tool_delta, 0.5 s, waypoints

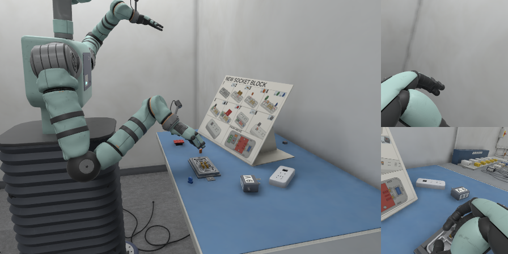R 30 314 847, 50 80 32, 55 -2 -83, 9, tips 15 24 91, 15 55 92, 6 37 62. L -160 -125 1422, 90 42 -14, -12 -7 -99, 81, tips 13 10 103, 18 -89 104, 3 -89 105. Base. Camera 373, 0 28 96, 100 1 0

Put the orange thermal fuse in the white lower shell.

R512449529522498473497t500501499i500497499m500500499 L500500500500500500500 B500500500
